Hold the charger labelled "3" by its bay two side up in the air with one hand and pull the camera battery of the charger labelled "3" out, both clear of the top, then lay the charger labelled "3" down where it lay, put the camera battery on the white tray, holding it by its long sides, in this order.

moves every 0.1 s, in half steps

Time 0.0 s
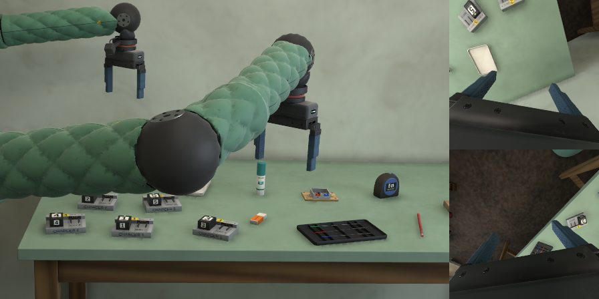C515 R536603613500600500419500559110e484565498 L435606783500600500419500559110e310569770

R496496498500500500482 L496498498500500500481
R496498501500502500500 L501498492
R492502506498506501500 L509500482502498499461
R487508516495512504500 L519504463505498496500
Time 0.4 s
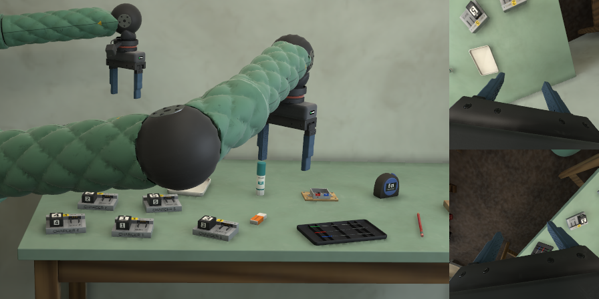C515 R535604614499600499421500561092e484563499 L437607780500600501419500558071e311569769

R484514527491520508500 L530508443506496495474
R480522538489526509500 L542510425506496495500
R478526545488530510500 L551512412506494495500
R478528548489530512500 L553514408508494494500
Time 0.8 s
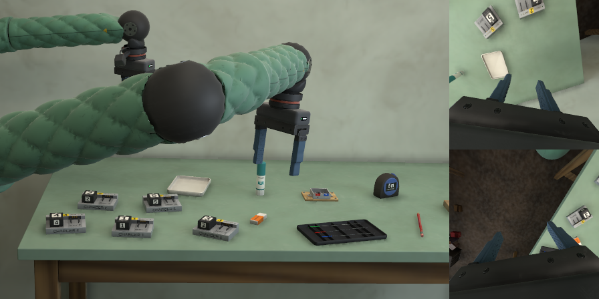C515 R532609623491599491434500575092e485550509 L447610764504600506416500555052e317569767

R475528550490532513500 L553512405509494495500
R475526550492532515500 L550512408510494494500e563498475
R475526550492532515500 L550512405509494492500e568494472
R474526553492532515500 L552514406508494494500
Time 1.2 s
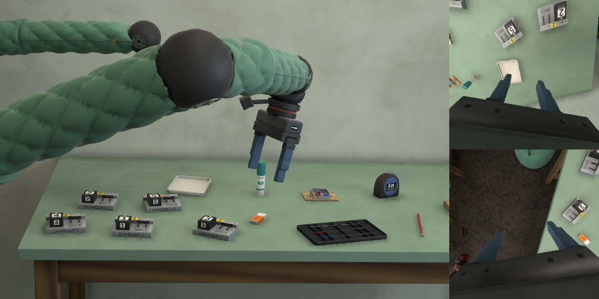C515 R527616634477597488454500589092e488540524 L458613744508599513414500551052e328567763

R474526553494532515500 L553514405508494494500
R474526553494534515500 L552512406509494495500
R475526550496532517500 L550512408509494495500
R473526555496532517500 L552512404509494495500
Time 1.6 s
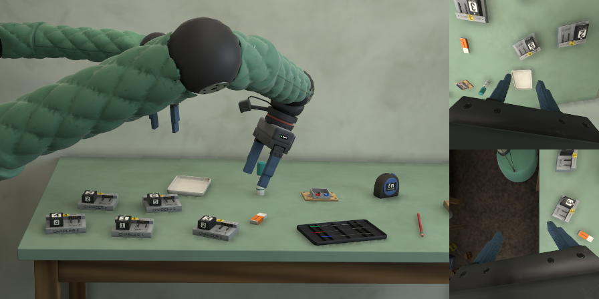C515 R522623646463593491476500597092e491537537 L470617724510597520412500547052e343566755

R476526555499532517500 L551512409509494495500
R474528556499534517500 L552512406510494494500
R477530556500534518500 L552514406510494494500
R476530555501532517500 L550514408508496494500
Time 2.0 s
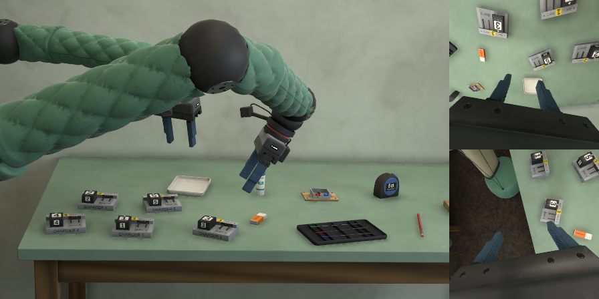C515 R518630658450587499500501600092e494538548 L482620704513595527410499543052e358564744

R477534556501532517500 L552516406508496494500
R477538559504532517500e531558534 L550522408509494495500
R477542556506532516500e532566528 L548526415509494495500
R480550554506532516500e526556531 L540532424507496496500
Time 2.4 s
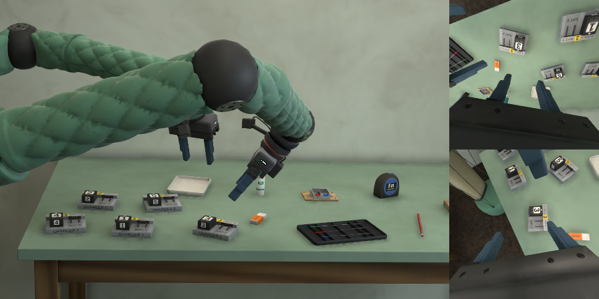C515 R514639671441580514523500597092e499547553 L493626685514593534408500539052e373565731

R478558555506532516500 L530536440507496496500
R482560544505524512500 L515532469
R489560525505514506500 L504528489
R493548511504508502500 L499516498
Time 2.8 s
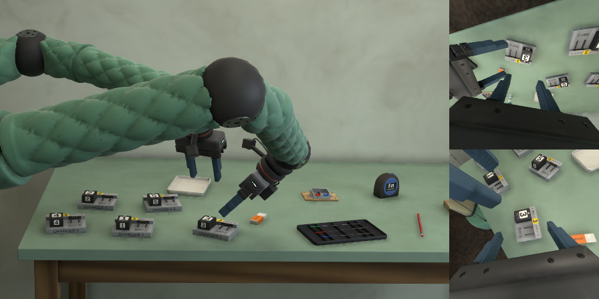C515 R511653678438574525537500593092e502554558 L497634679515592536407500538052e380568724

R496532501
R497516497
L496496498
hold
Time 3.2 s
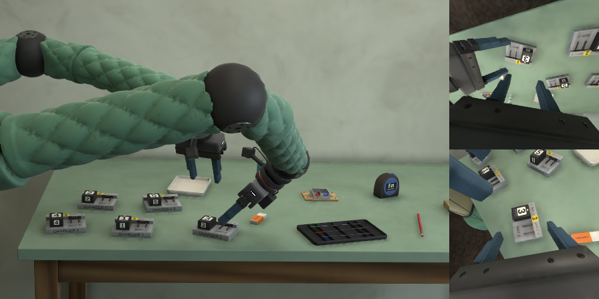C515 R511657678438574526538500592092e503557558 L496634679515592536408500538052e380568724

hold
hold
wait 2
R496492498 L494494500
hold
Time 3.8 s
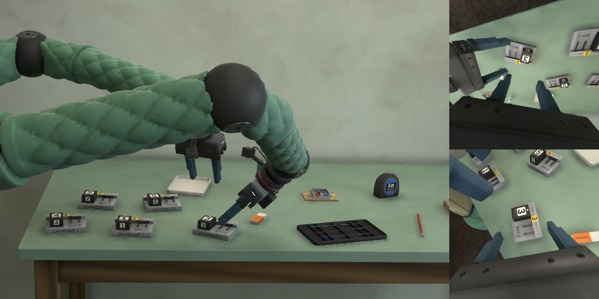C515 R511656678438574526538500592092e503557558 L496634679515592536408500538052e380568724

hold
R497496500
hold
hold
R496504501
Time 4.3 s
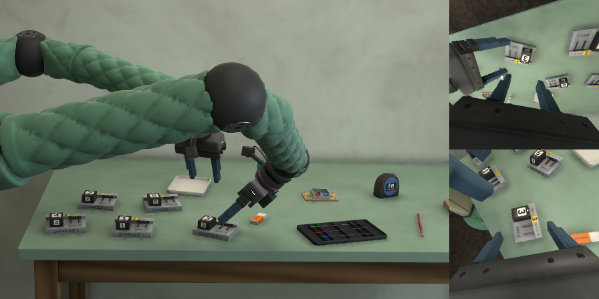C515 R511656678438574526538500592092e503557558 L496634679515592536408500538052e379568724

R493512501
R491524502
R491534502
R493536504
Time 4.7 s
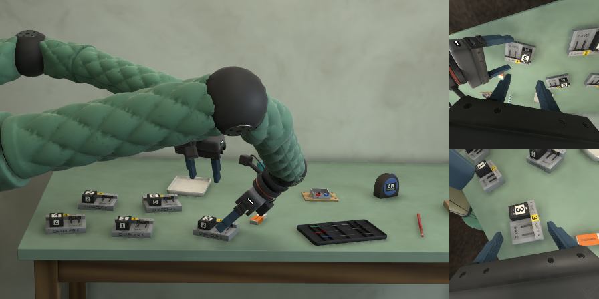C515 R510663679438574526538500592092e504559560 L496634679515592536408500538052e379568724

R493530504
R494518502
R494512500
R494504500500500500500
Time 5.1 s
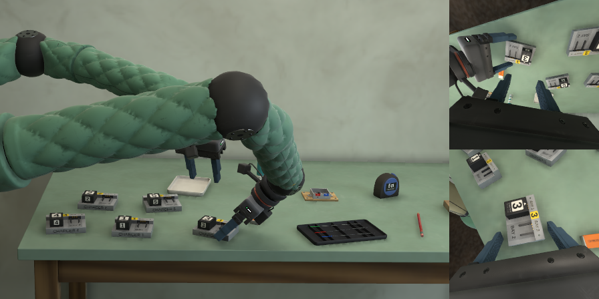C515 R509668680438574526538500592092e504561562 L496634679515592536408500538052e379568724

hold
hold
R499496498500500500460
R499496498500500500460
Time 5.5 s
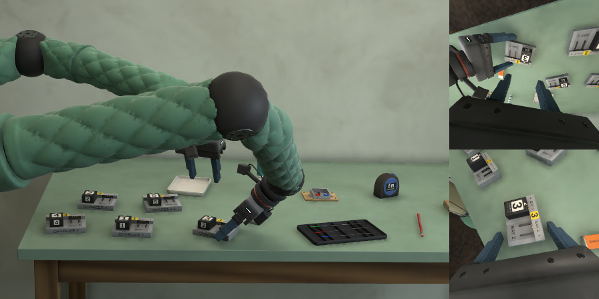C515 R509668680438574526538500592080e505561562 L496634679515592536408500538052e379568724

R497496500499500498460
R497494500499500498460
R497496500500500500490
R499496498500500500490
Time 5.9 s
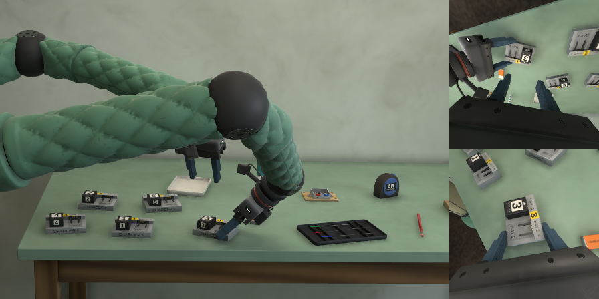C515 R509668680438574525538500592069e504561563 L496634679515592536408500538052e379568724

R499496498500500500490
hold
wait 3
R497486500
R496476498
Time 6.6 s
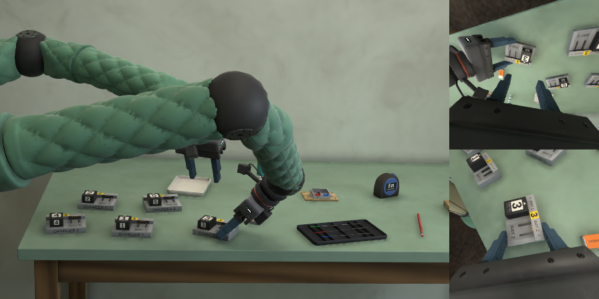C515 R509667680438574525538500592069e504561563 L496634679515592536408500538052e379568724

R496458498
R497442500
R497428500
R497424500e493478501
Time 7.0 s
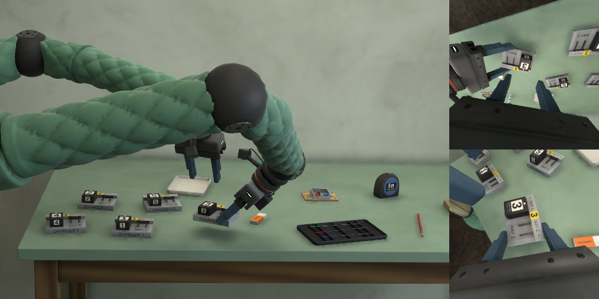C515 R509656680438574525538500592069e503556559 L496634679515592536408500538052e379568724

R496438498e495482507
R497458500
R497480500
R497490500
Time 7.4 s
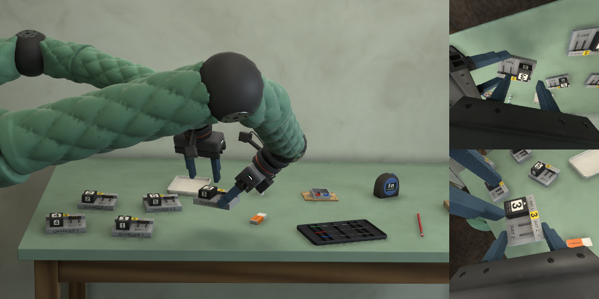C515 R509648680438574525538500592069e501552558 L496634679515592536408500538052e380568724

hold
hold
L497502503
L500512506
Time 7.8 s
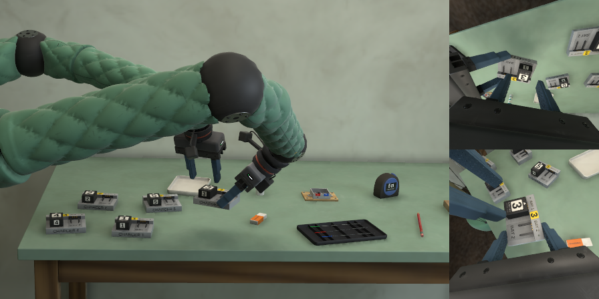C515 R509647680438574525538500592069e501552557 L496634679515592536408500538052e379568724

L501526510
L503534513
L503534513
L502524509497500500500
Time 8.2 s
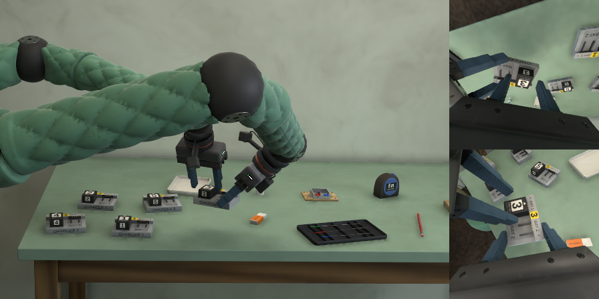C515 R509648680438574525538500592069e501552557 L497641682515592536407500538052e380572725

L500514506
L498508504
hold
L497498500
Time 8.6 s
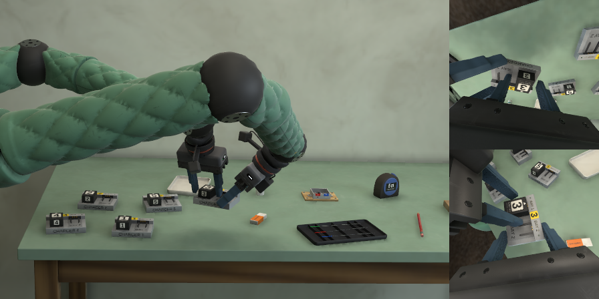C515 R509647680438574525538500592069e501552557 L498644683515593535407500538052e380574725

L497498500502502499460
L497498500500502500460
L497496500500500500460
L497496500500500500460
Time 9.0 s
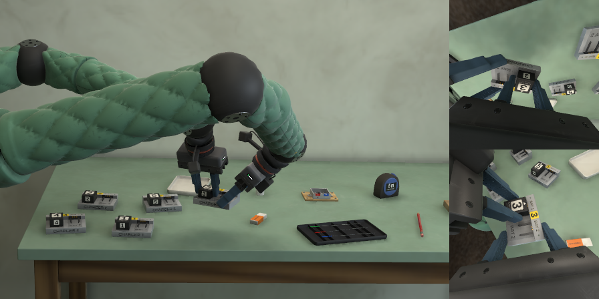C515 R509647680438574525538500592069e501552557 L498644683515592535408500539031e380574725

L496496498500500500490
L496496498500500500490
L497496500500500500490
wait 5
L496496498
L495496494
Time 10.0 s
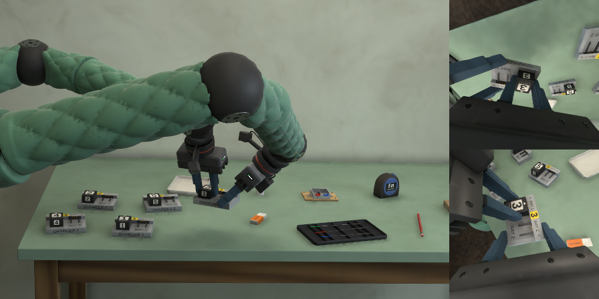C515 R509647680438574525538500593069e501552557 L498644683515592535408500538031e380574725

L494496492
L492496488
L490496482
L488496476
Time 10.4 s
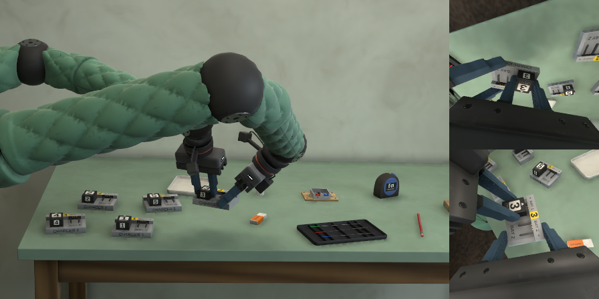C515 R508648679438574524537500593069e501552557 L497644681515592535408500539031e380574725

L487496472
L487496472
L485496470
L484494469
